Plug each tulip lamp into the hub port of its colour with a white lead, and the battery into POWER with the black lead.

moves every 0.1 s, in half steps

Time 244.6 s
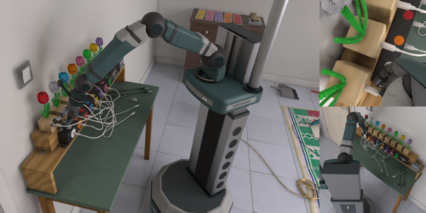C536 R405695476439551439514582556043t514507621i515588621m506543575e501591514

R499504496
R503498494501498499500
R509486495502498496500
R530470500505496493500
R560456510506492492500m500499500
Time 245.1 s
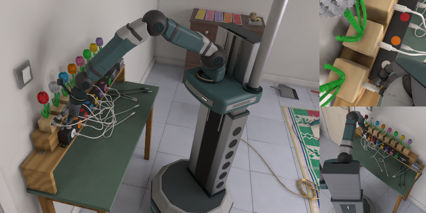C536 R408691476442554439515580558045t515506621i515588621m506544578e504587514

R585456520508490490500m500499497
R602468526508486490500
R610482535509484495500
R608494548507484496500
R602502561509486498500
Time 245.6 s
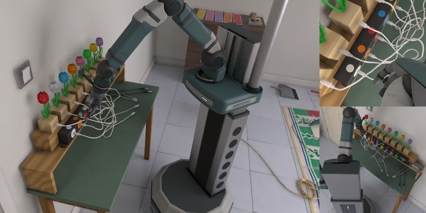C536 R435684485453561437511575565045t515506621i515588621m506543575e518568519

R593510575508486500500
R582516585508488503500
R572518594508492503500
R563520599508496503500
R557524605510498505500
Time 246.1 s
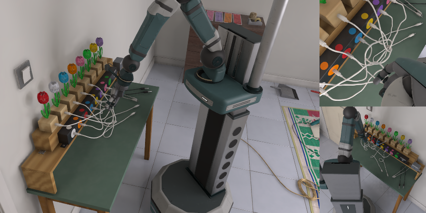C536 R457688508457565437503570571045t515506621i515588621m506543575e527560529

R552524607510500505500
R549524610510504505500
R546526613510506505500
R541528614511506506500
R540528615511508506500
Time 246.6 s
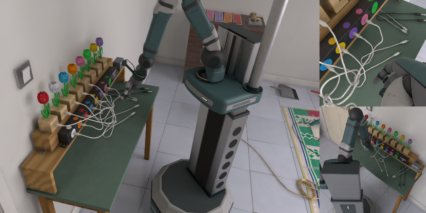C536 R470695537451567444501564577045t515506621i515588621m506543575e527559541

R540530618513510505500
R538532617514510503500
R537534615514510503500
R536538616515510502500
R534542618515510502500
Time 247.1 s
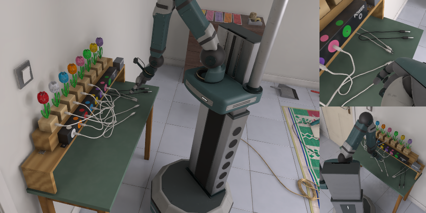C536 R480704567445572457506554584045t515506621i515588621m506543575e522566559

R533548616518508502500
R529554612518506502500
R522564607521502502500
R515576600524496503500
R506586589525492501500
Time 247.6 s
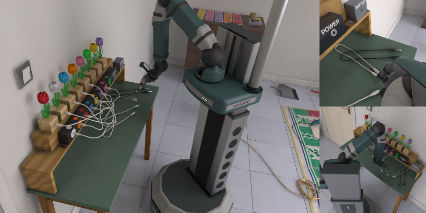C536 R485721595442577472506538592045t515506621i515588621m506543575e517583582

R499596579528488501500
R494600565530486503500
R491598549528486504500
R491582535525488504500
R493558520517492504500
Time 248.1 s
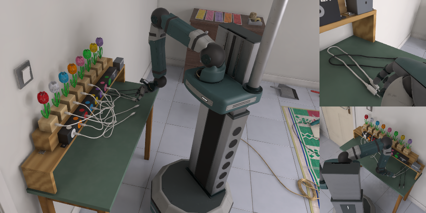C536 R483746611443581484494515599045t515506621i515588621m506543575e511613596

R494538508510496502500
R497530503
R500522500
R499516499500500500500
R498514491500498500500
